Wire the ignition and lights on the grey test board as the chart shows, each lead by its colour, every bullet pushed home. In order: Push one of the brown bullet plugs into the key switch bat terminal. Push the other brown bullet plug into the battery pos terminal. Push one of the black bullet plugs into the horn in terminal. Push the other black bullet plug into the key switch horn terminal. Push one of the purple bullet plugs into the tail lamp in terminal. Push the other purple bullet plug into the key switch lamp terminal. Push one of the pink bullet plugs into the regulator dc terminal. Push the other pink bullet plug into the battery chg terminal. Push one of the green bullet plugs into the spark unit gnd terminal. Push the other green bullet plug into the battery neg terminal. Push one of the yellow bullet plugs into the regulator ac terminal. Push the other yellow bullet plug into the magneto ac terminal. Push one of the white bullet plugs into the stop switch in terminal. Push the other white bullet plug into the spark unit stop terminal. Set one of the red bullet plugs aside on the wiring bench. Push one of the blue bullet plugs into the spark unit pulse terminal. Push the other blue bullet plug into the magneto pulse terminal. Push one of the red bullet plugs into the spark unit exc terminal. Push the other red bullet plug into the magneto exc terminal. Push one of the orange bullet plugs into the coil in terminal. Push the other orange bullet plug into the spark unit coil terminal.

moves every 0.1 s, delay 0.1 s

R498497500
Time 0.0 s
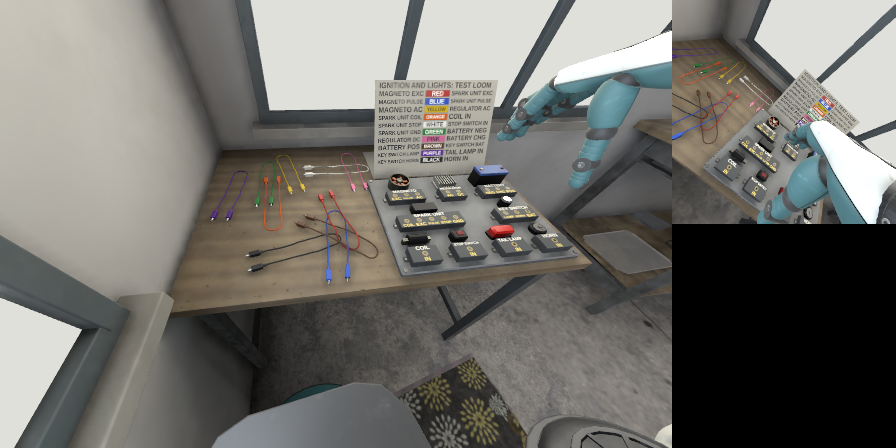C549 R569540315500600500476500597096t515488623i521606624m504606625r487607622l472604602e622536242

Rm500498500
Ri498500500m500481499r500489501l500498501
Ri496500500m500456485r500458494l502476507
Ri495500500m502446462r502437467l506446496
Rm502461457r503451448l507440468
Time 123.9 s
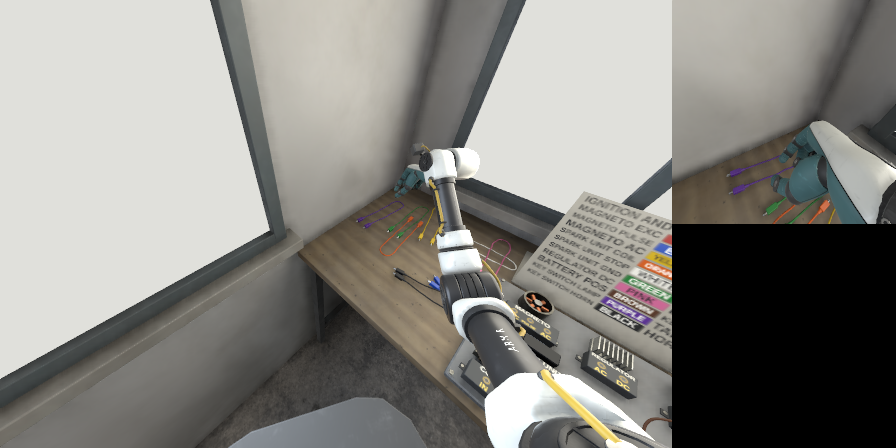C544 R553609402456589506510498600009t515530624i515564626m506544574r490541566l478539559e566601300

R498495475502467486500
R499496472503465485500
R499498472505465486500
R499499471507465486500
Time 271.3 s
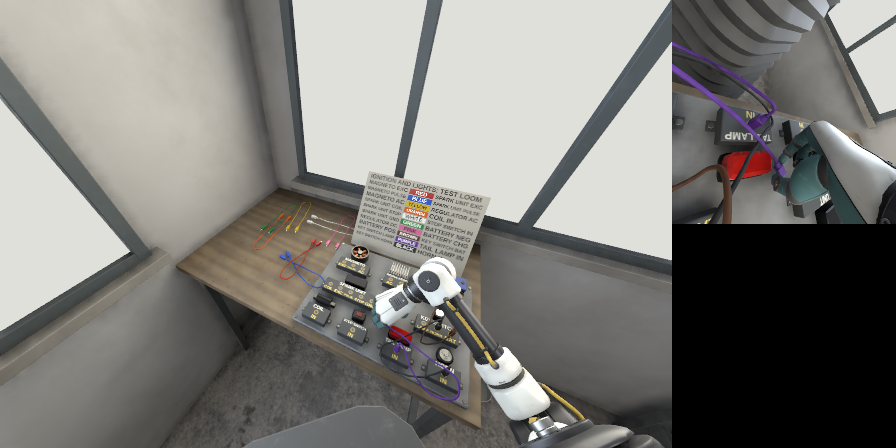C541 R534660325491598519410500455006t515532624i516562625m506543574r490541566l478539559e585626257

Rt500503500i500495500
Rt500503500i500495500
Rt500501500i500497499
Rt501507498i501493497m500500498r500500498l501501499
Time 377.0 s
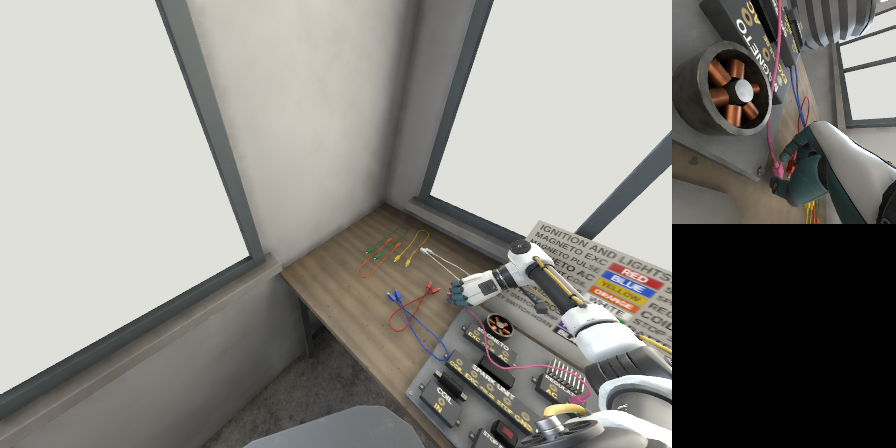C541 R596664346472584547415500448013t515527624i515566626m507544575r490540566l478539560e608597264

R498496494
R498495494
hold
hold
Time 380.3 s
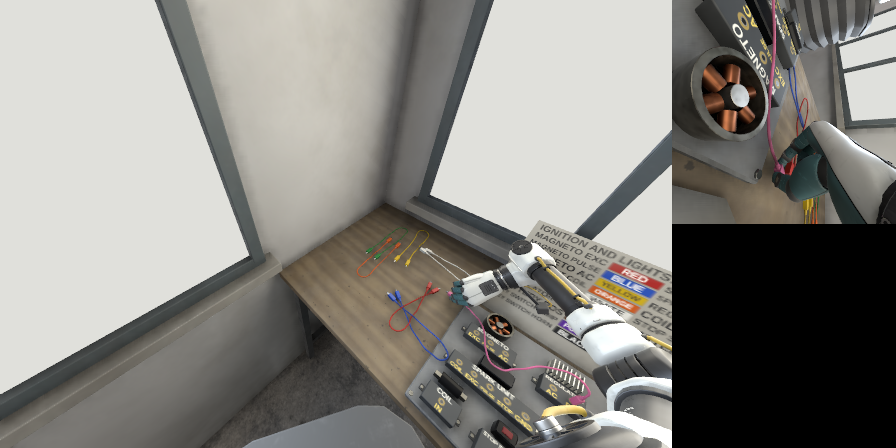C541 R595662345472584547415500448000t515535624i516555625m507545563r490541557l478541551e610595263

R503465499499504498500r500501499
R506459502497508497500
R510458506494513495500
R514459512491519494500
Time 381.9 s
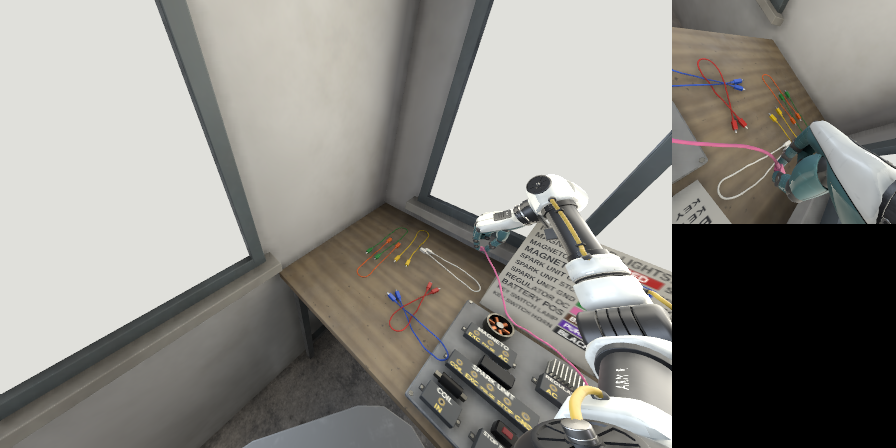C541 R611626364512599504410510543000t515535624i516556625m507545563r490542556l478542551e607587277

hold
hold
B498502494
R500499494501501500500 B495504483
B491508469
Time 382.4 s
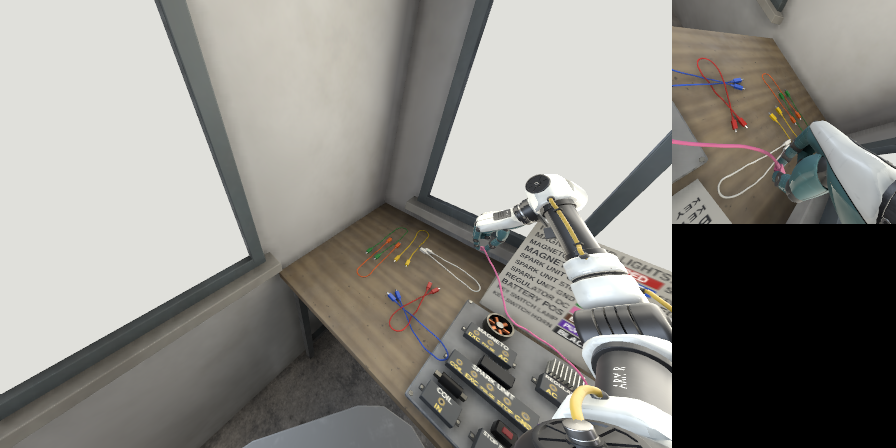C541 R611626365513599504410510543000t515535624i516556625m507545563r490542556l478542551e606587277

B487511457
B484515445
B481517437
B479519428
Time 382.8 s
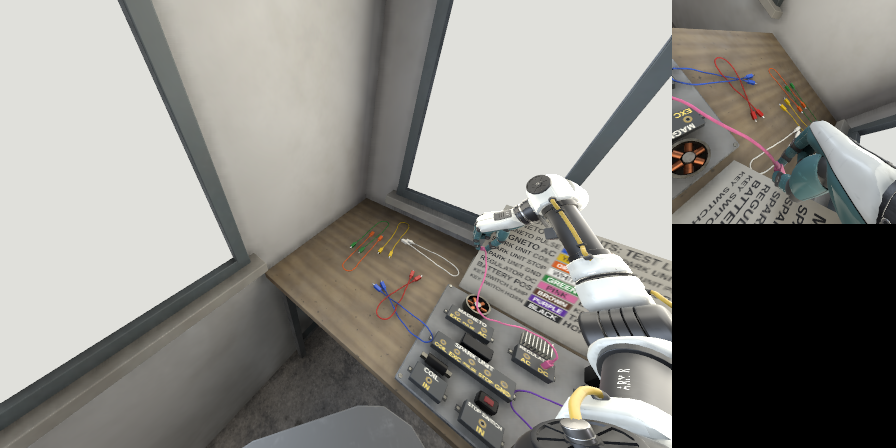C541 R611626364512599504410510543000t515535624i516556625m507545563r490542556l478542551e607586276

B478520424
B477522420
B477523419
B475524418
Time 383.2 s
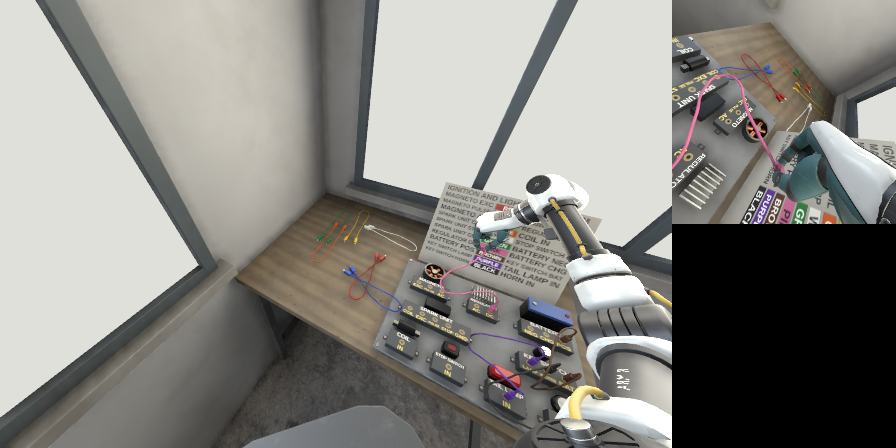C541 R612626365513599504410510543000t515535624i516556625m507545563r490542556l478542551e607587278

R503507504 B476522422
B479519428
R505504503 B483516436
B485515444
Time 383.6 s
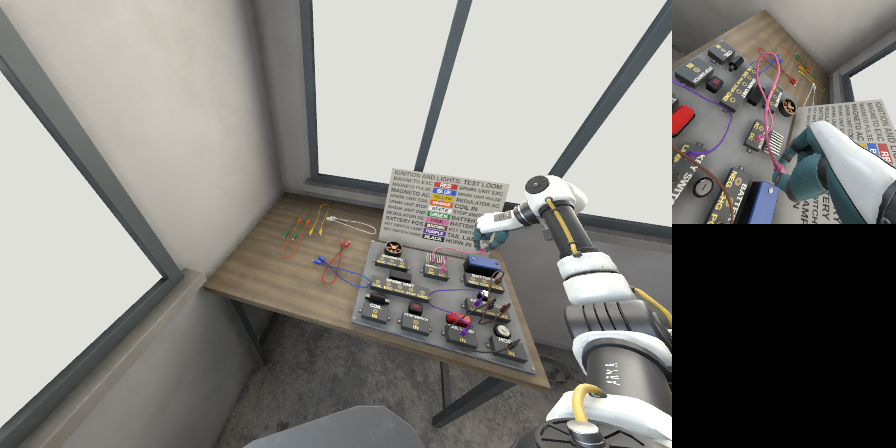C541 R615626367513599504411509544000t515535624i516556625m507545563r490542556l478542551e608589283

R500501501 B488512456
B491508468
B494505480
hold
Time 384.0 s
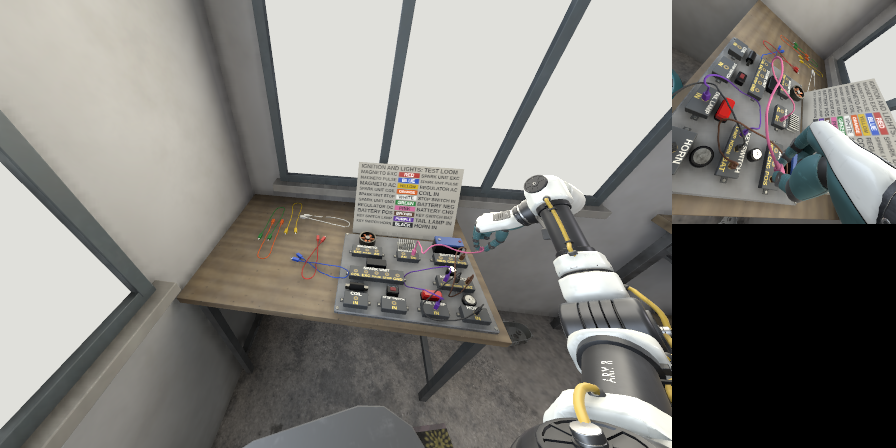C541 R615626368513599504411509544000t515535624i516556625m507545563r490542556l478542551e607589284

hold
hold
hold
hold
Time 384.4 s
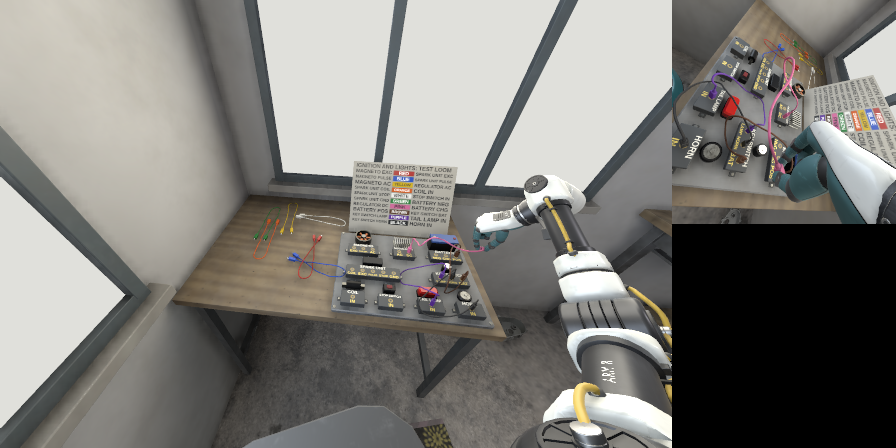C541 R615627368513599504411510544000t515535624i516556625m507545563r490542556l478542551e607589284

hold
hold
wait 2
R502500501499503501500t505525490i505475488r500501500
R503499503498507501500
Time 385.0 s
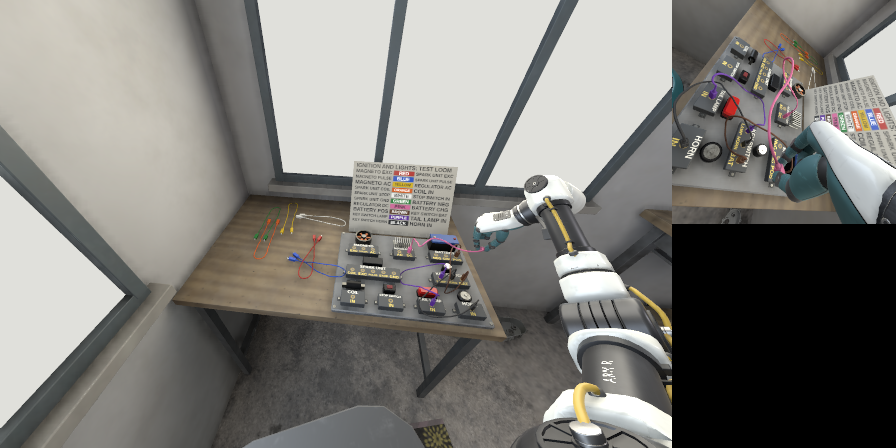C541 R615626368513599504411510544000t515535624i516556625m507545563r490542556l478542551e607589284

R504498507496512502500t505524491i505476489
R506497510494518503500
R507496514493525505500
R509494516492531506500t502523490i505477489
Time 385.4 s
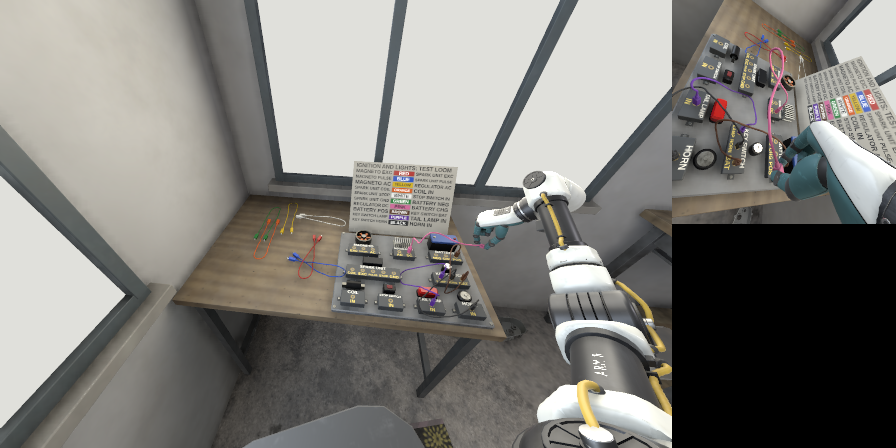C541 R616625370509599496420510559001t518535624i516556626m507545563r490543556l478542551e604589288

R510493517492535508500
R510492516492537510500
R509493515493538511500
R509494513495538511500
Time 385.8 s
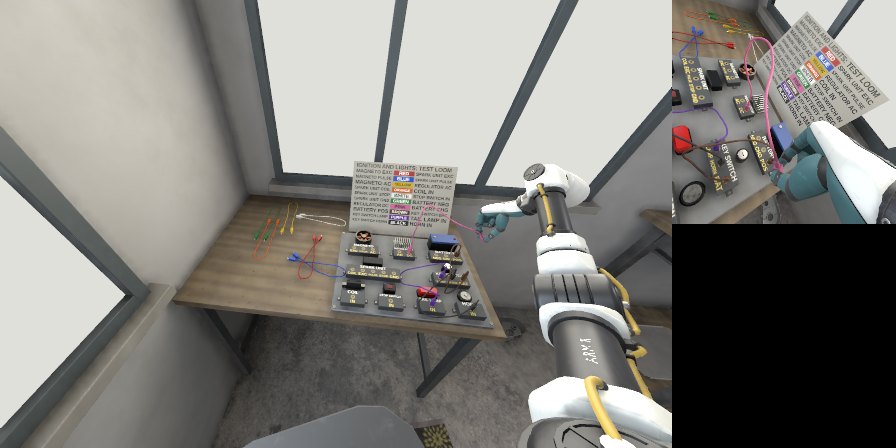C541 R619622376492598484455511589001t518535624i516556625m507545563r490543556l478542551e600586295

R508495511497537511500
R507496509499536510500
R505497508500535510500t501523491
R504499507501533510500
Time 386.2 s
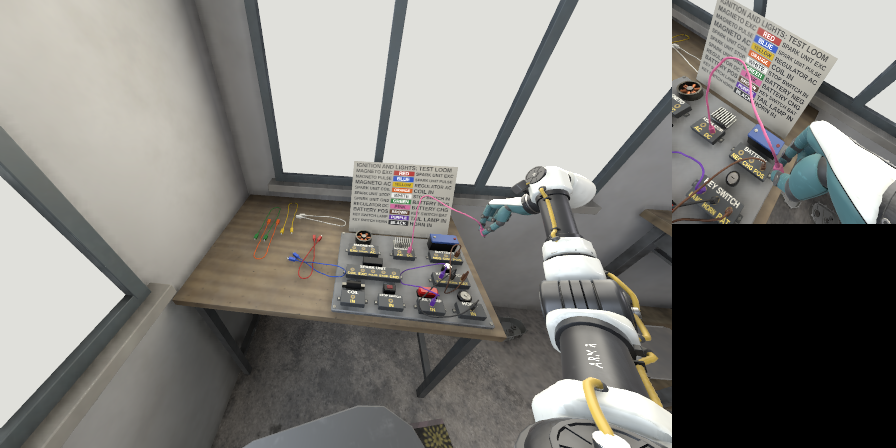C541 R620619381471595490502511599001t517535624i516556625m507545563r490543556l478542551e602587292

R503499506502531509500
R502500505503529508500
R501500503504528507500
R501501502504528507500
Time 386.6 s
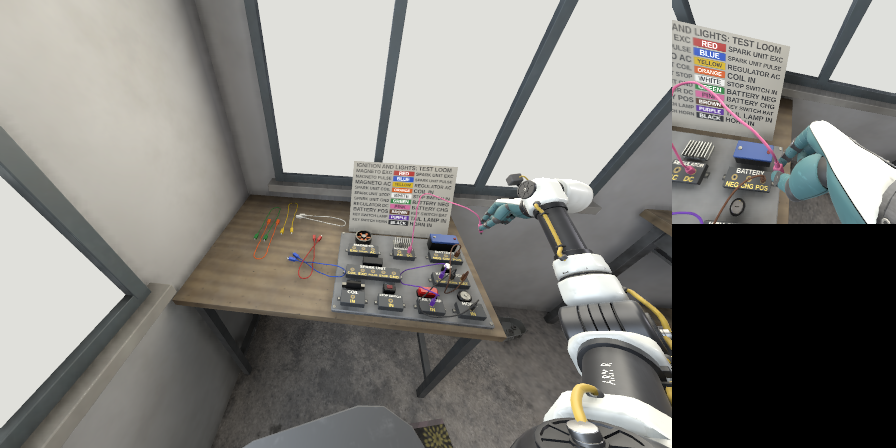C541 R620618384460591507540510591001t517535624i516556625m507545563r490543556l478542551e607590283

R499502502504528507500
R499502502505527506500
R498503502506528505500
R497503501506529505500
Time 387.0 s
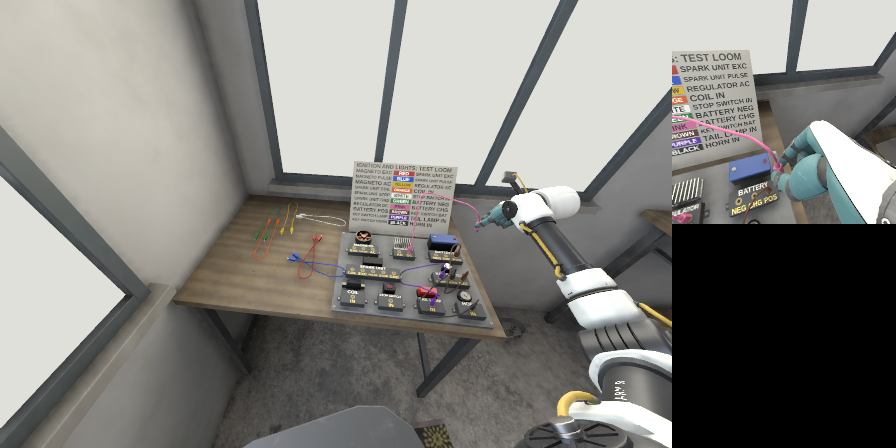C541 R619618386459587528570510571001t517535624i516556625m507545563r490543556l478542551e611592276

R495505501507531504500t500523490
R494506500507532503500
R492507500508534502500
R491508500508535501500
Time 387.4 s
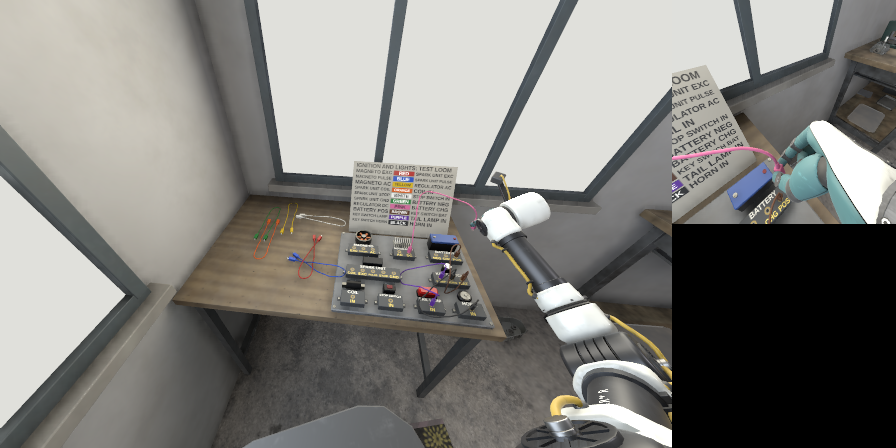C541 R617619388472582551592508538001t514535624i516556625m507545563r490543556l478542551e607599274

R488510500507536500500
R486512499506536499500t505523491
R483515498506536497500
R481518497505536496500
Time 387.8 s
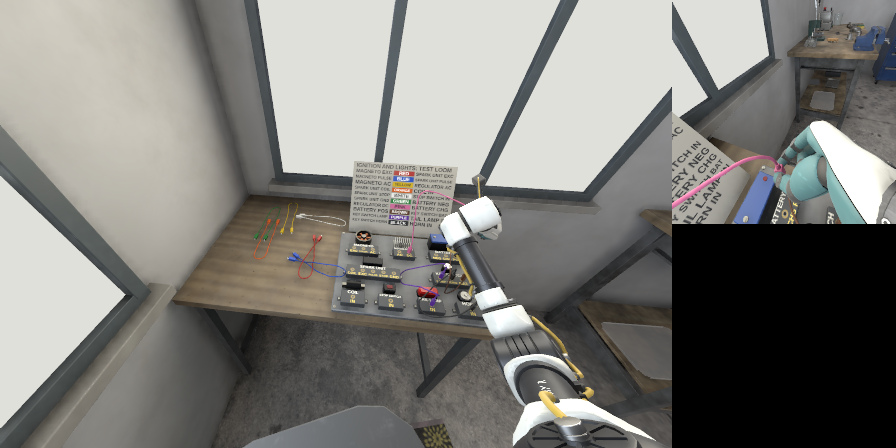C541 R614623389501576565599506491000t513535623i516555625m507545563r490543556l478542551e589614282

R480522497503533496500
R481525498501528496500
R485529497500521497500
R490531497500515497500
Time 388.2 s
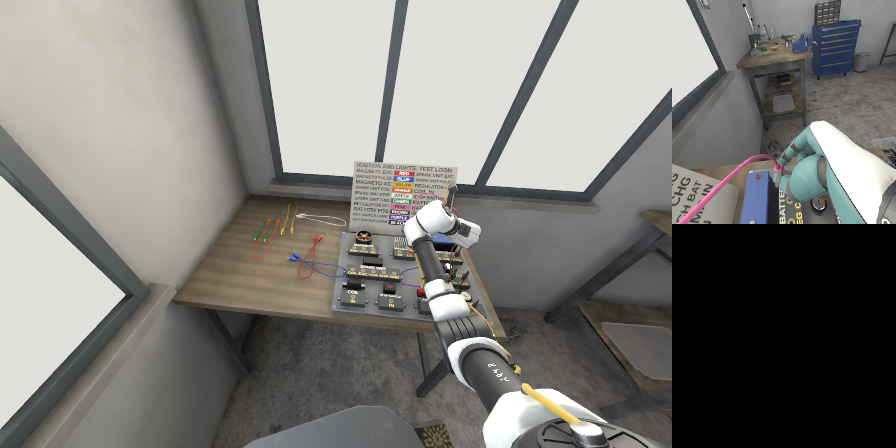C541 R607631388533573561587502451000t513535624i516555625m507545563r490543556l478542551e566618293

R496533498500509499500
R499532499
R501529499500501500500
R501524498t504523491i505476489
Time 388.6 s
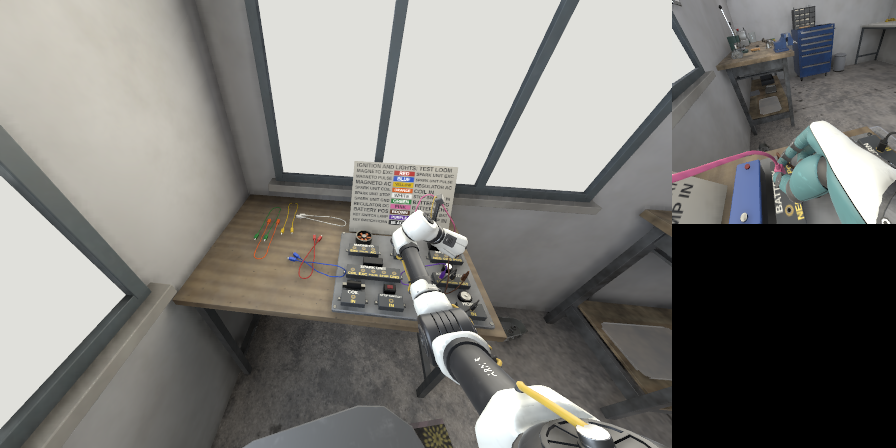C541 R605643387540572557581500442000t514535624i516555625m507545563r490543556l478542551e558618296

R502517499
R502512499
hold
R501503499
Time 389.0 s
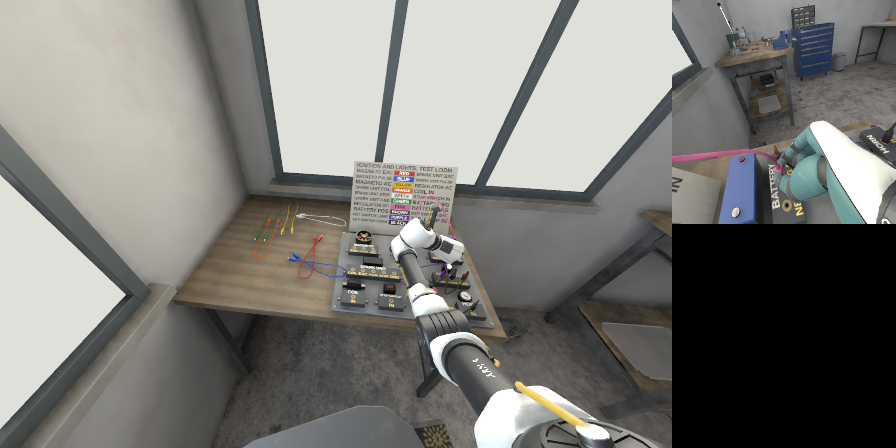C541 R605649387541572557581500442001t513535624i516555625m507545563r490543556l478542551e557618296

hold
hold
hold
hold
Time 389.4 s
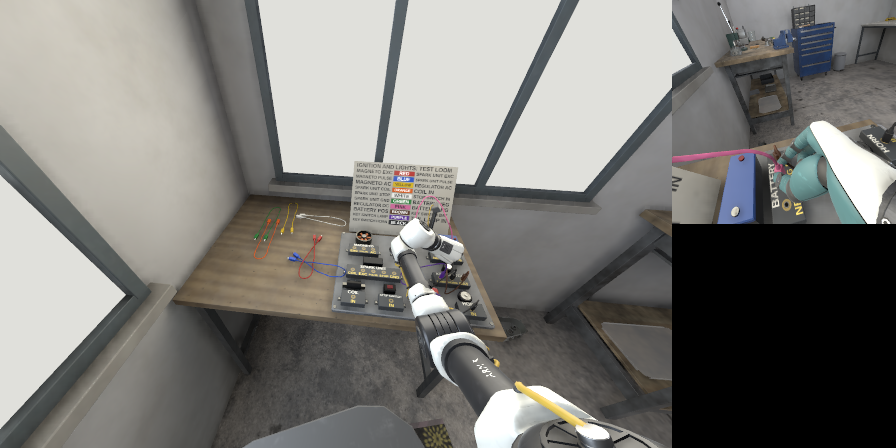C541 R605649387541572557581500442001t513535624i516555625m507545563r490543556l478542551e557618296

R502502499
R503503499
hold
hold
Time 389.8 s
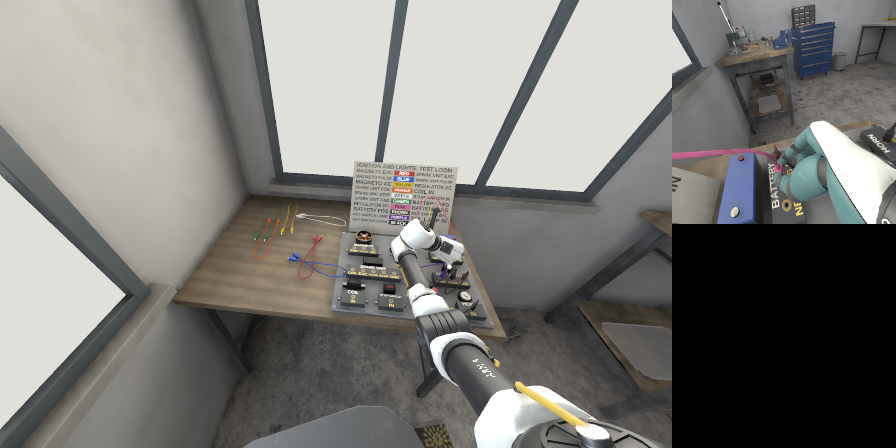C541 R605649387541572557581500442001t513535624i516555625m507545563r490543556l478542551e557618295

hold
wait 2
R502504501
R502506502
R502507503
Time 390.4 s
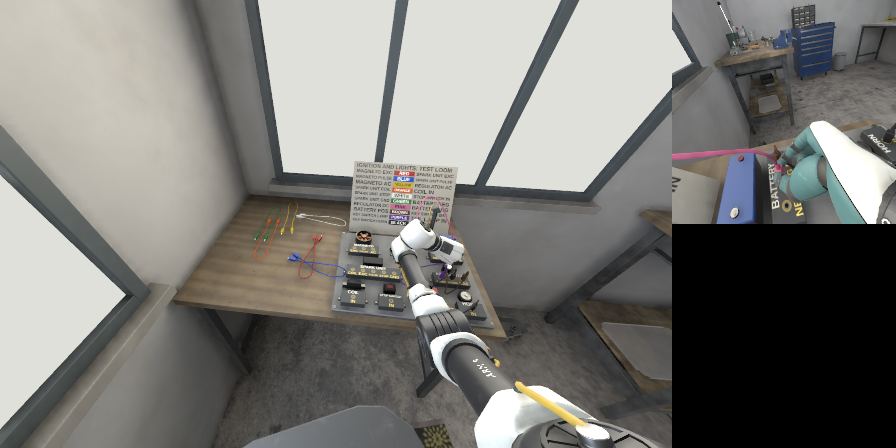C541 R606650387541572556581500442001t513535624i516555625m507545563r490543556l478542551e557618296

R502507502
R502506501
R501505499
hold
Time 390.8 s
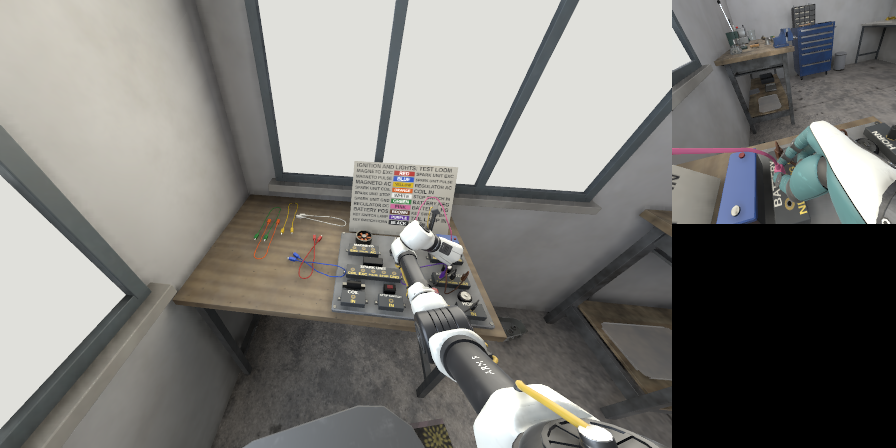C541 R606652388541572556581500442000t513535624i516555625m507545563r490543556l478542551e557617297

hold
hold
hold
hold
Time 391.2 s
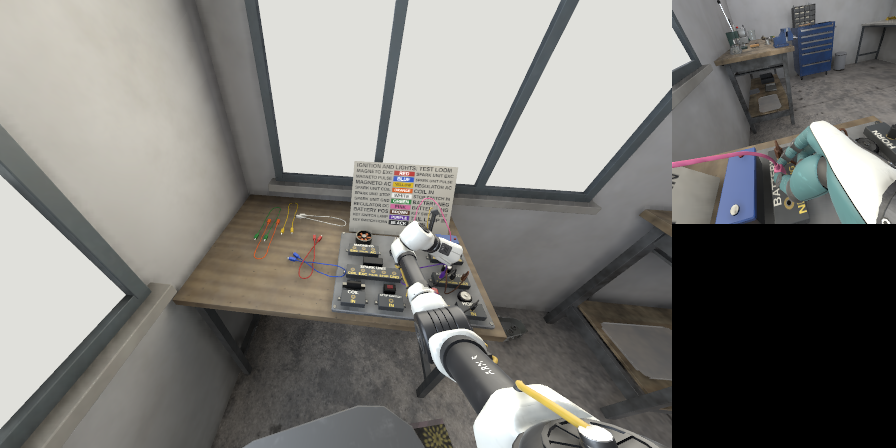C541 R606652388541572556581500442000t513535623i516555625m507545563r490543556l478542551e557617297

R501503499
R501503498501500501500
R501504497t505522492i504477490
R501505497i504478490
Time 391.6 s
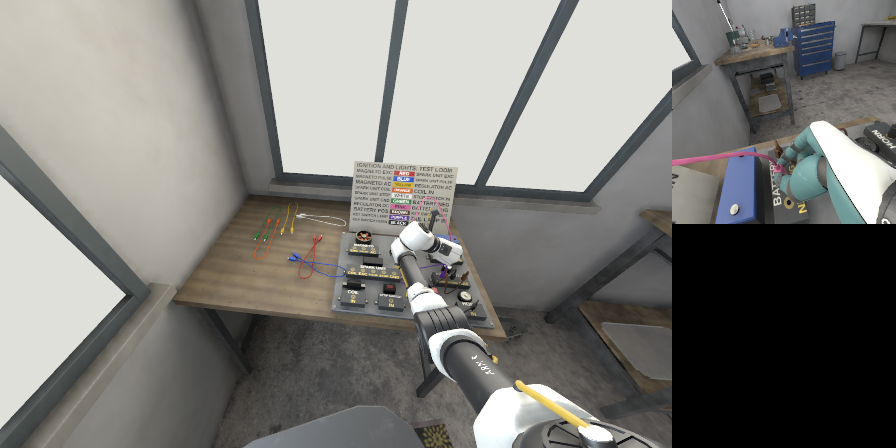C541 R606652388540572557581500442000t512535623i516555625m507545563r490543556l478542551e557617297

R501506497500500501500
hold
hold
hold
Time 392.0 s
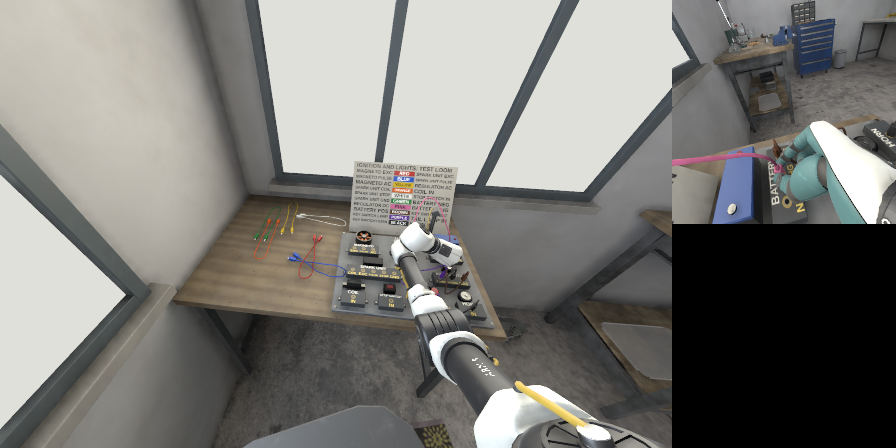C541 R606653388540572557581501442001t512534624i518554625m507545563r490543556l478542551e557618296

hold
hold
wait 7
R501506498t506528488i504473486
R500508497t506530488i505471485
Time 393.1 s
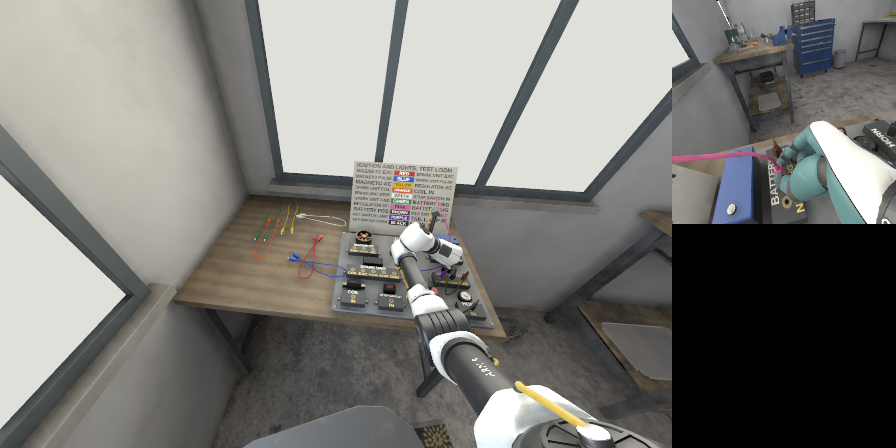C541 R606653388540572557581501442001t512534624i518554625m507545563r490543556l478542551e557618296

R500509497t506530487
R500510498
R500510498
hold
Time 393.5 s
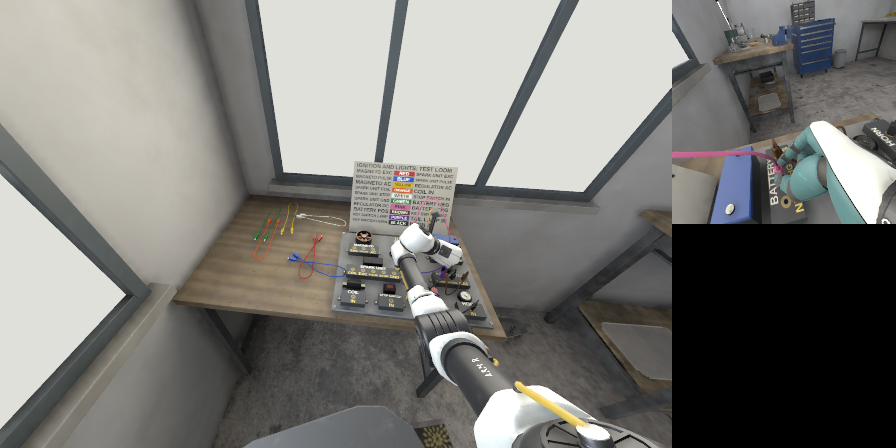C541 R606654388540571557581501442000t512534624i516554625m507545563r490543556l478542551e557618296

hold
hold
R500505498
R500502499
R500500499
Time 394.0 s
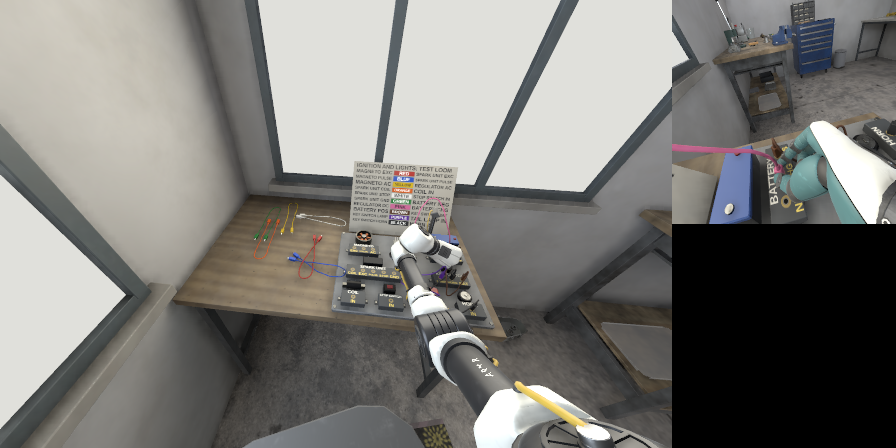C541 R606654388540571557581501442000t512534624i516554625m507545563r490543556l478542551e557618296

R500499499
hold
R500500499t507531487i506470484
hold
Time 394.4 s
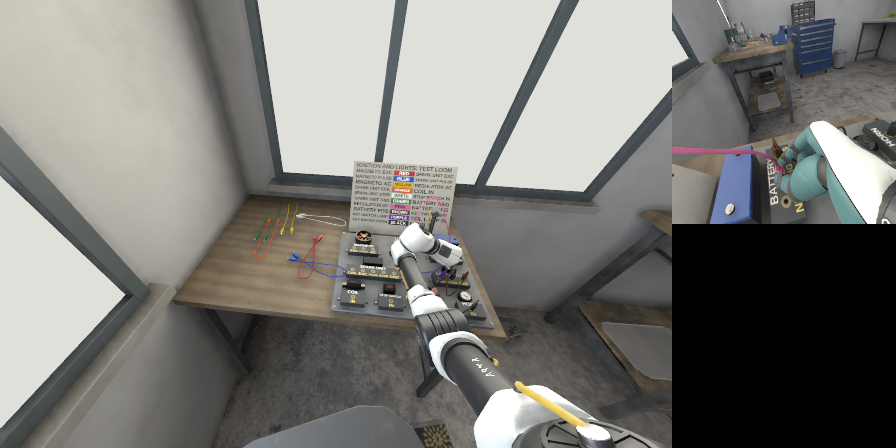C541 R605654387540572557581501442000t511535624i516554626m507545563r490543556l478542551e556618296

hold
Rt506528488i505473486m500499501
Rt505515495i502486494m500500503r500500503l500500502
Rt504500500i499503499m500499506r500497505l501497505
Rt504495501i499509500m500499506r500498505l501497507
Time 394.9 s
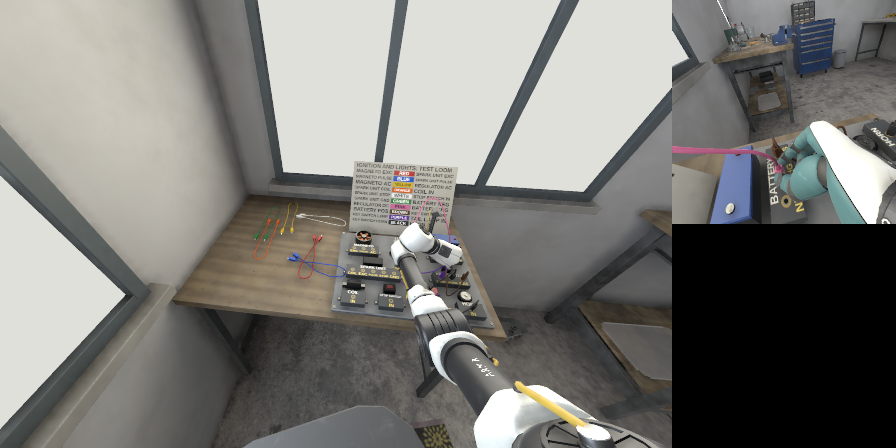C541 R605654387540572557581501442001t512535624i516556626m507545565r490542558l478542552e557618296

Rt504494500i499509499
Rt502495500i499507500m499500502r500500502l500500504
Rt500498500i499505500m499500502r500500502l500500502
Rt499500500m500500502r500500502
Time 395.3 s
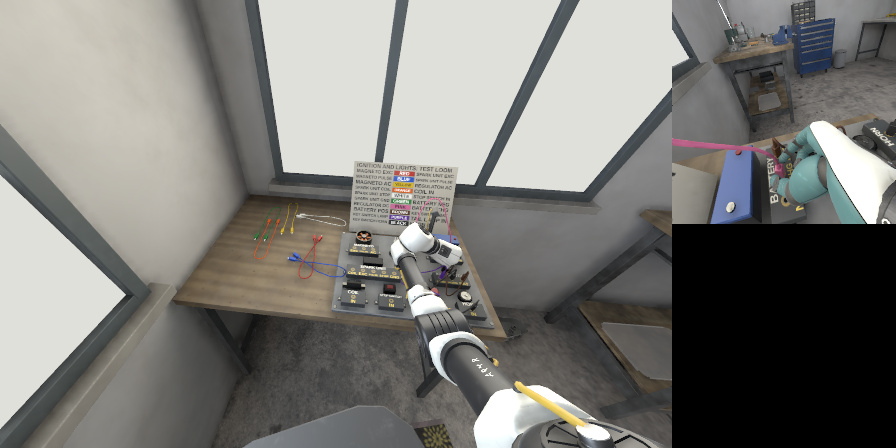C541 R605653388540572557581501442010t516529624i515565625m506544571r490541563l479539559e557618296

Rm500500502r500500502
R501500498t500501500m500500502r500500502
R499497496
R498493494i500500501m500500501
R496486491i500499500
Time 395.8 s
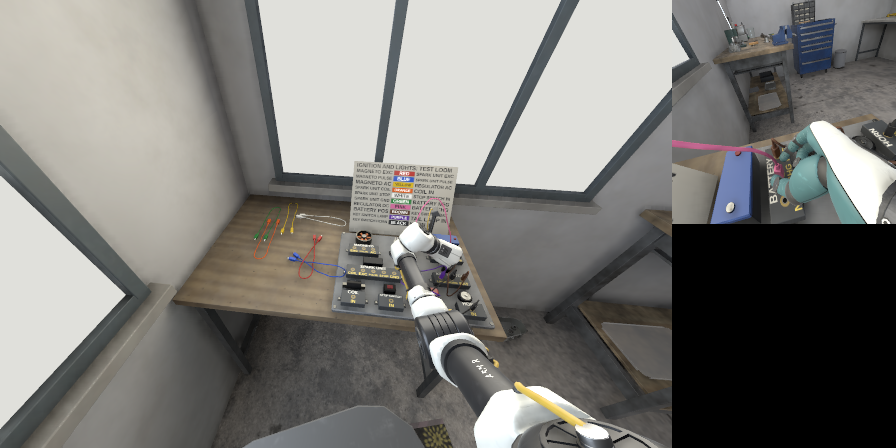C541 R605652387540572557581501442011t515530624i515566625m506544574r490541565l479539560e557619295

R495477489i500498500
R494469488500499500500
R494464490500496500500i500499500
R494463495499491501500i500499500
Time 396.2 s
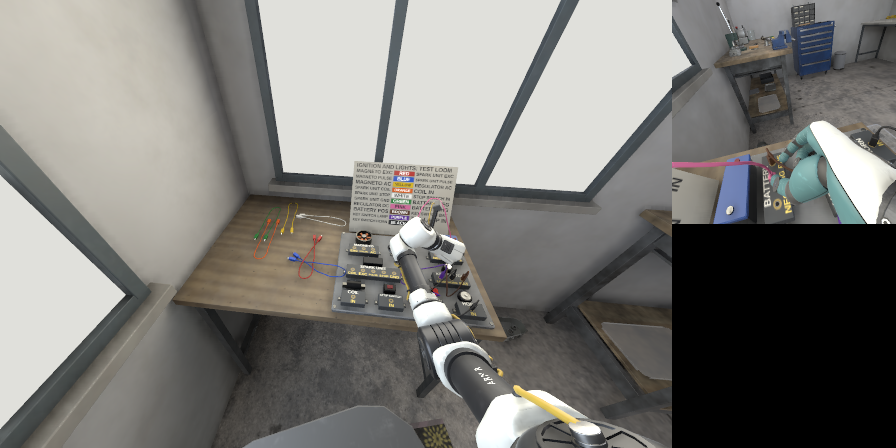C541 R602643383539572557582501443010t515530624i515565625m506544574r490541566l479539560e558621292

R495465500498485502500
R496471504498478502500
R497479508497471502500
R497486510496465502500
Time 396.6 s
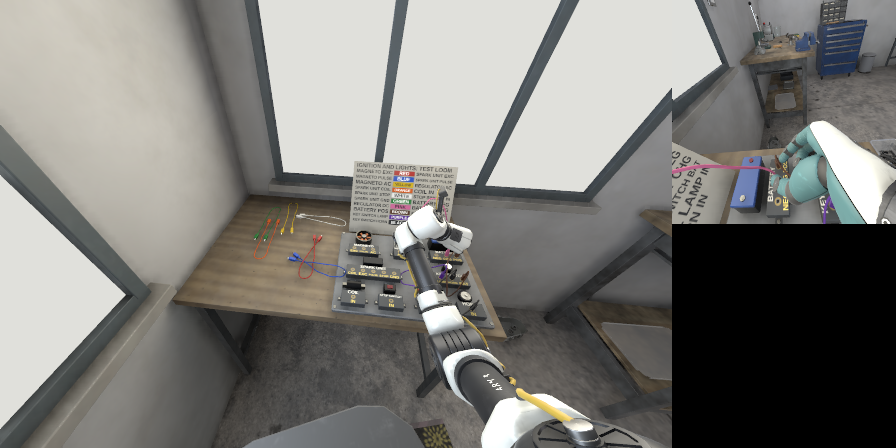C541 R599629384523574563593502463009t515530624i515564625m506544574r490541566l479539560e563623288

R497491510496461501500
R497493509496460501500
R496495507496460501500
R495495506497460500500
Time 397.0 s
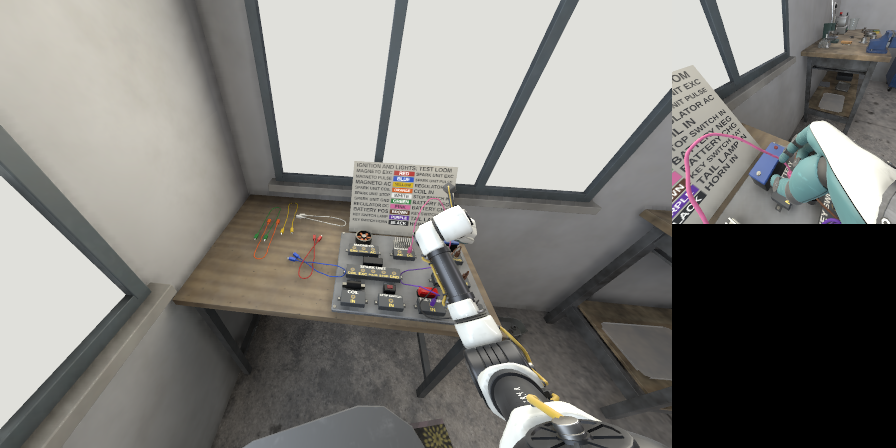C541 R595625388489578562599503514009t515530624i515564625m506544574r490541566l479539560e578622281

R495497503497460500500
R496497502498465500500
R497498501498470500500
R498499500499478500500
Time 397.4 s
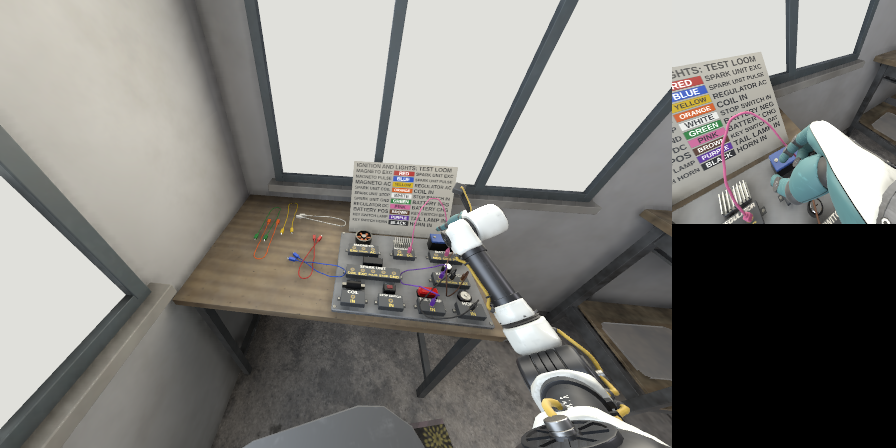C541 R591624389462580546580503560009t515530624i515564625m506544574r490541566l479539560e596613274

R500500499499485499500
R501500499500492500500
R501501499500496500500
R502501499
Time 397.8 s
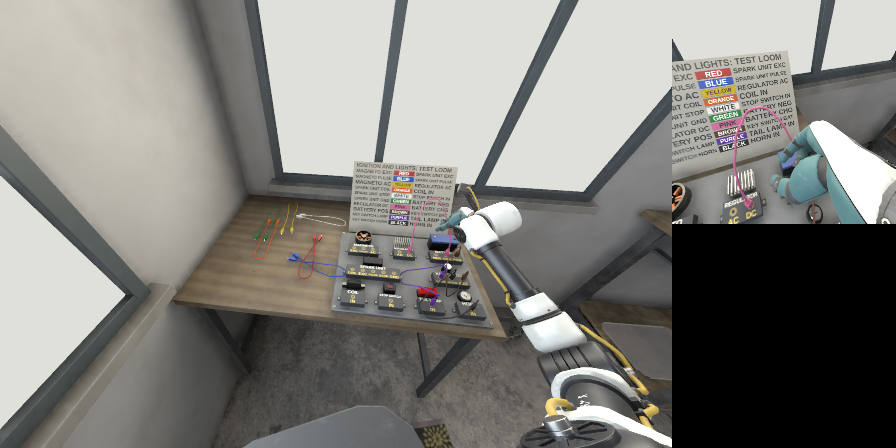C541 R590623389455581537567504574009t515530624i515564625m506544574r490541566l479539560e602607273

hold
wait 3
R503502499
hold
hold
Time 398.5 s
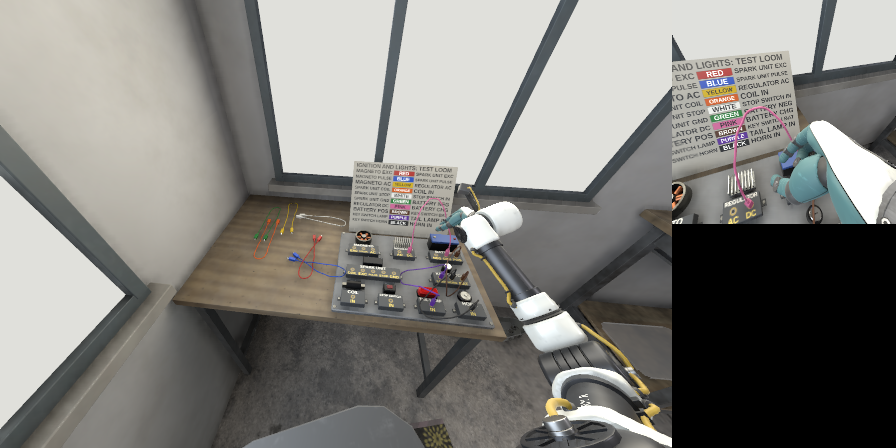C541 R590623389455581537567504574009t515530624i515564625m506544574r490541566l479539560e602607273

hold
B501500503
B505500511
B511500522
B517501534
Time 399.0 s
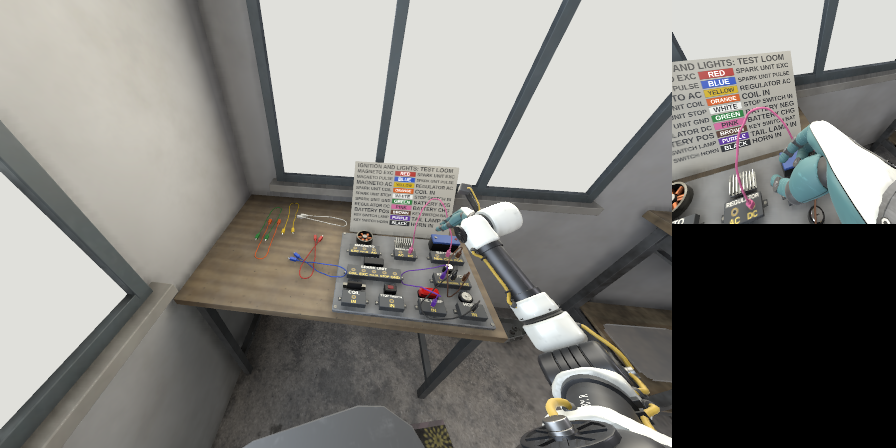C541 R590623390455581537567503574009t515530624i515564625m506544574r490541566l479539560e602607274

B523502546
B528502557
B532502566
B535503572
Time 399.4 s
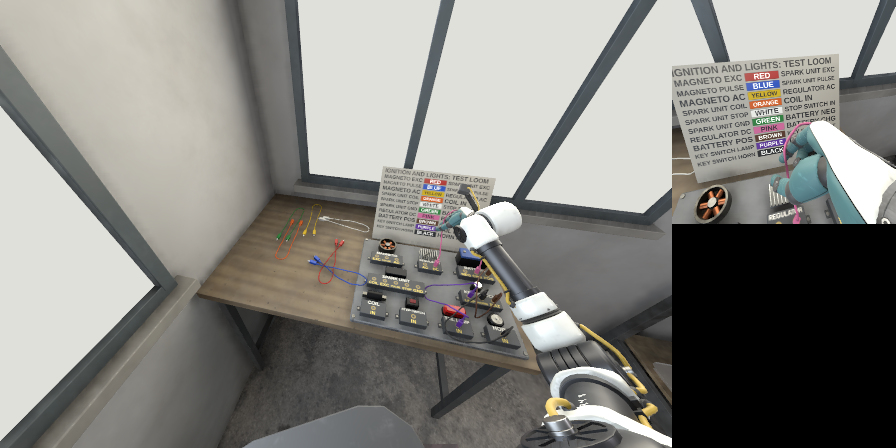C541 R590624390455581537567504574009t515530624i515564625m506544574r490541566l479539560e602607274

B538504578
R501501496499500499500m498500501 B499500497
hold
Rm498500501
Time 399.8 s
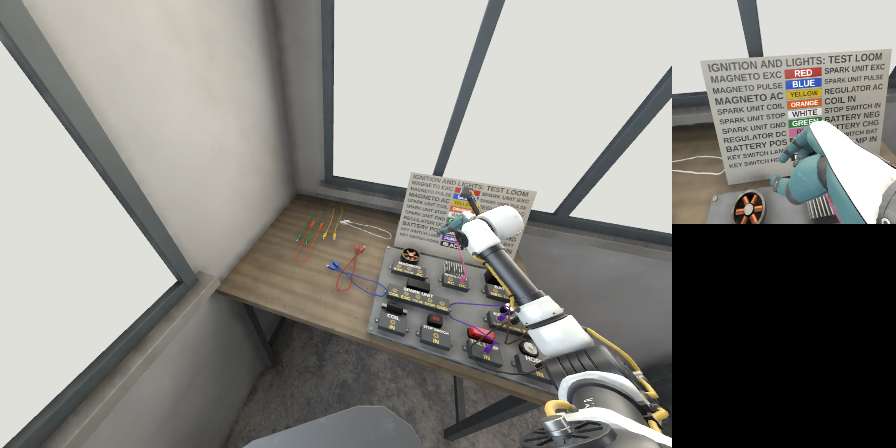C540 R592626388454581537569507572009t515530624i515564625m507544574r490541566l479539560e603606272

Rm499500501
R499497499
hold
hold
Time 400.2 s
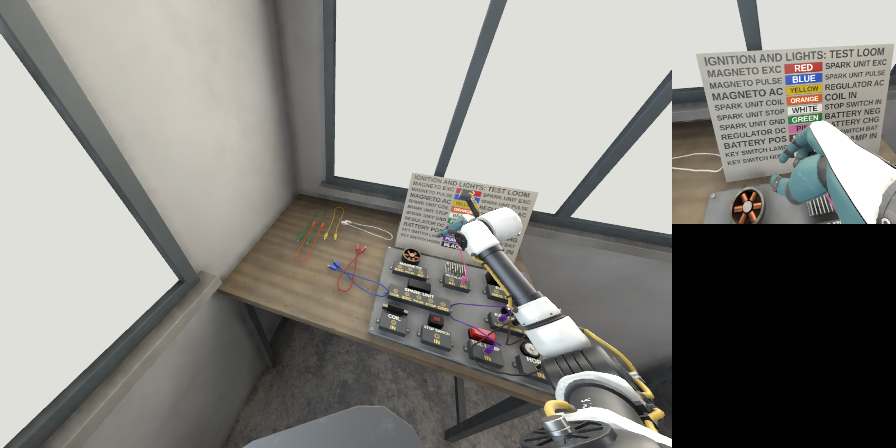C541 R592629387455582535570508571009t515530624i515564625m506544574r490541566l479539560e603607272

hold
hold
hold
R501501499500500500500
hold
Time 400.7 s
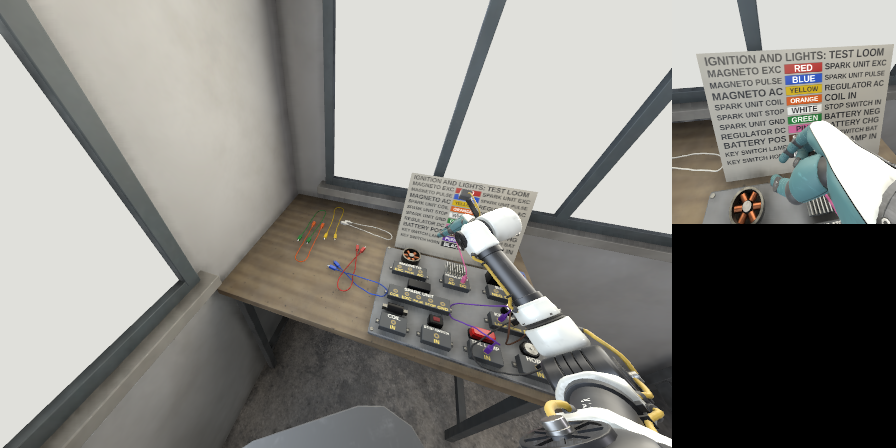C541 R592629387455582535570508571009t515530624i515564625m506544574r490541566l479539560e602607272

R501500499
hold
hold
B499500499
B494501490
